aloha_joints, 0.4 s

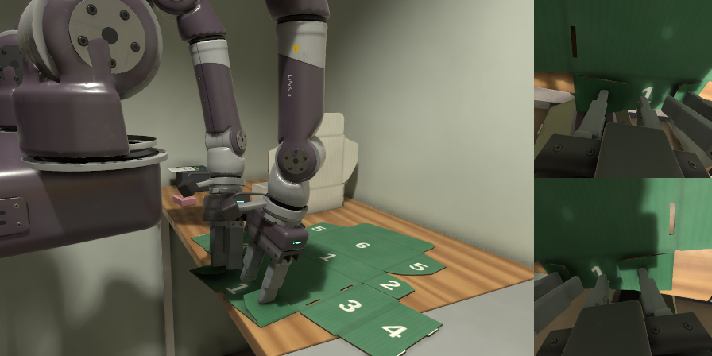R joints 0 26 54 99 56 18 -53, 306 -129 31, -14 26 -95, -6 -97 -26, 44. L joints -30 32 47 91 56 21 -27, 309 -28 33, -17 -24 -95, -1 -97 25, 44. Torso joints 749. Base. Camera -42 -577 323, 62 76 -20, 78 -63 1
[-0.516, 0.556, 0.814, 1.592, 0.975, 0.364, -0.467, 0.47, -0.005, 0.446, 0.934, 1.723, 0.979, 0.320, -0.930, 0.47, 0.749, 0.000, 0.000, 0.000]

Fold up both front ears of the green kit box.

[-0.517, 0.561, 0.817, 1.584, 0.975, 0.366, -0.466, 0.50, -0.008, 0.444, 0.944, 1.717, 0.988, 0.318, -0.935, 0.47, 0.749, 0.000, 0.000, 0.000]
